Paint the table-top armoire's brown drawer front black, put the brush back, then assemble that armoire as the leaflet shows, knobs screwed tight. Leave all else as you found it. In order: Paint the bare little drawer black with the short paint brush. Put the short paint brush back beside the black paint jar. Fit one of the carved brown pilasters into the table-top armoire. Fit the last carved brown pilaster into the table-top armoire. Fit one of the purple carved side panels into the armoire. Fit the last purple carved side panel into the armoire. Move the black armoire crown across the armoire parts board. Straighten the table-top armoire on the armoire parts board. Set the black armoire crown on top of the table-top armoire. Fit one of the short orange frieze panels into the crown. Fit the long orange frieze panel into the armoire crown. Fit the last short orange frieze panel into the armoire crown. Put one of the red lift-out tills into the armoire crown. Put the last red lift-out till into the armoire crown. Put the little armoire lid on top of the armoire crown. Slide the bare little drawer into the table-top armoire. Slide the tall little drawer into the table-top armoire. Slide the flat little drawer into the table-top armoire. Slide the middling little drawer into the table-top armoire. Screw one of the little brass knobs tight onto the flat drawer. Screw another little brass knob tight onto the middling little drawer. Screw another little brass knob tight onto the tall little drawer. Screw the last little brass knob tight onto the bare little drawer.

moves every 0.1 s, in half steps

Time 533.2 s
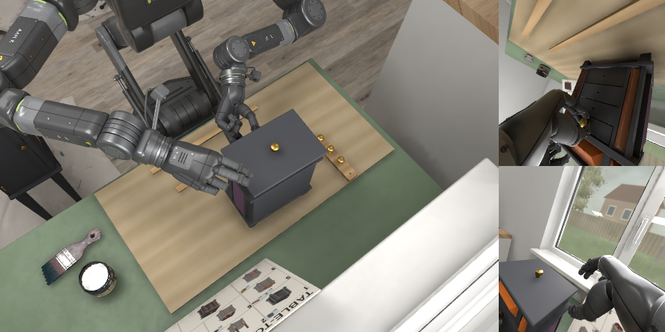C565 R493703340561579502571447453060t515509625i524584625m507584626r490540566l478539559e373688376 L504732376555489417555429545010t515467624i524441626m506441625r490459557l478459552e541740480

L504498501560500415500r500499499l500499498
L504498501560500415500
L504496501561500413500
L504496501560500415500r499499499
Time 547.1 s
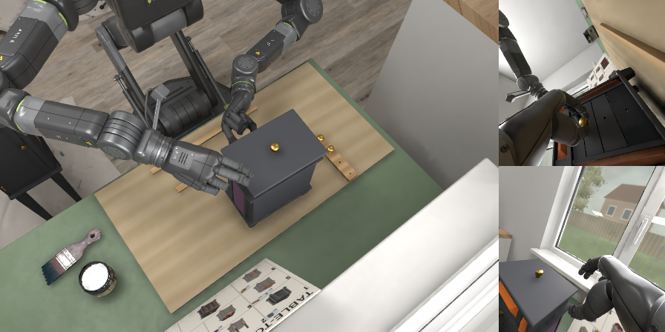C565 R493703340561579502571447454060t515509625i524584625m507584626r490540566l478539559e374688375 L504741377556500417582518555011t515466624i524441626m506440625r490457556l479460552e541749495

L504498498
L502498501
hold
hold
L499494502521500469500
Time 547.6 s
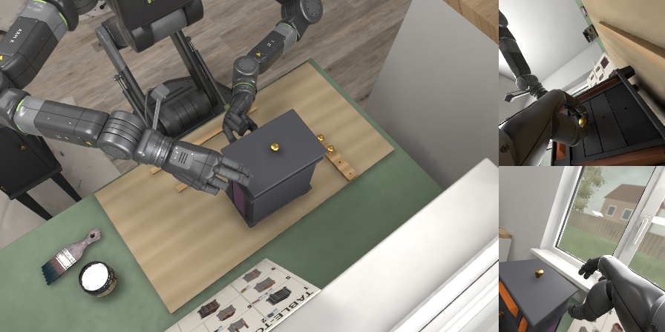C565 R493703340561579502571447454060t515509625i524584625m507584626r490540566l478539559e374688375 L504741376556499417582518555011t515466624i524441626m506440625r490457556l479460552e541749495

L497494500544502438500e578370431
L500496503559502416500
L500500503563500410500
L500498503567500402500
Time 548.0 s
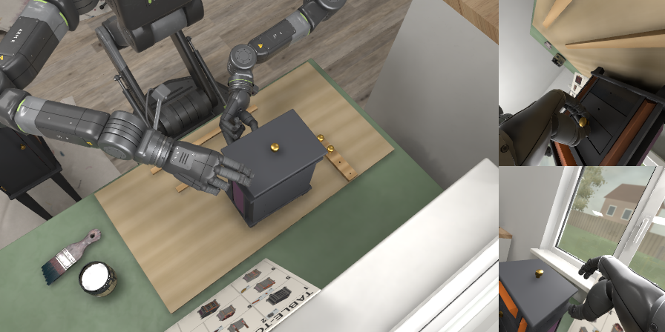C565 R493703340561579502571447453060t515509625i524584625m507584626r490540566l478539559e374688375 L504740376555499416574455549011t515466624i524441626m506440625r490457556l479460552e553721478

L499498504567500402500
L500498503569500402500
L500498503569498402500
L500498503567498402500
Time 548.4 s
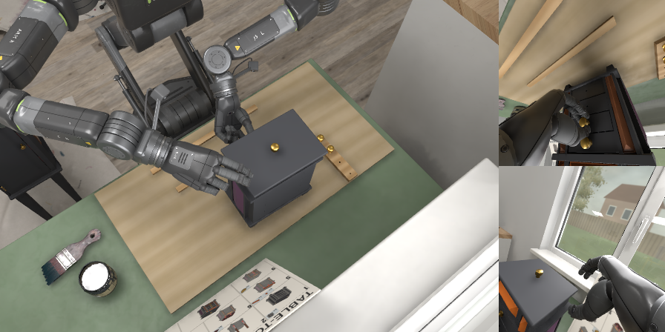C565 R493703340561579502571447453060t515509625i524584625m507584626r490540566l478539559e373688376 L504740376554499416520403514011t515466624i524441626m506440625r490457556l479460552e542695458

L500498503565498404500e403474429
L500496503565498404500e413536446
L500498503565498404500e422576461
L499500504549498429500e443564476
